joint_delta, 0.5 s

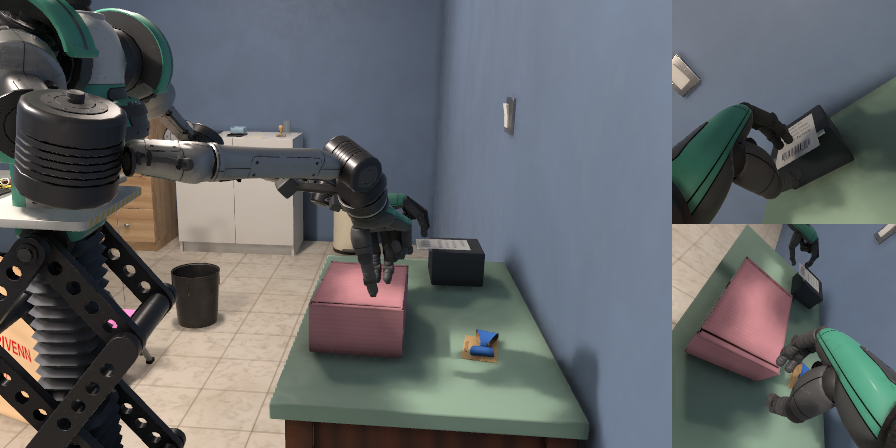R joints 63 56 -73 97 -87 49 137, 505 -163 143, 13 0 -99, 32 95 4, 36, tips 15 21 125, 23 73 125, 6 72 125, -10 41 66, -21 39 60. L joints 22 46 -37 88 -16 -21 70, 616 278 90, 58 -5 -81, -81 5 -58, 32, tips 15 -23 124, 24 -70 126, 7 -70 126, -10 -40 66, -21 -39 59. Torso joints 335. Base. Camera 441 -1029 450, 0 97 -25, 100 0 1

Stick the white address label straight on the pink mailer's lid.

R500500500499500500499499t500501500i500500500m500499500r500500499l500499499 L528474485458501509487501t500500500i500500500m499501500r500500500l500500500 B500500500
